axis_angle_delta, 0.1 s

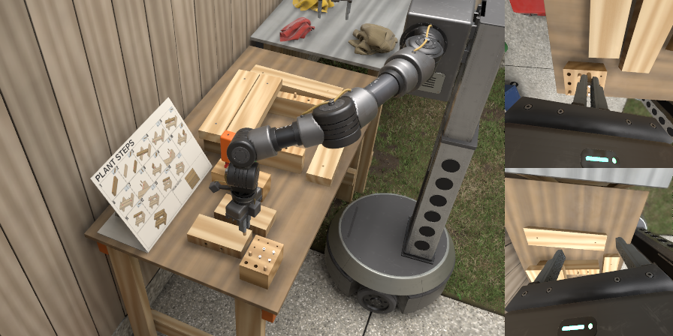R 431 -289 312, 0 0 -100, -98 -22 1, 95. L 425 704 163, 0 0 -100, -23 -97 0, 8. Base. Camera 71 1606 1338, 25 -67 -70, -94 -34 0

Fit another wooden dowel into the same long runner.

right position: -0.3 0.1 0.2; rotation: -0.06 -1.00 0.05 0.1
left position: -0.3 0.1 0.1; rotation: -0.62 -0.40 0.67 0.2; gripper: 0.0
base: 0.1 0.0 0.0
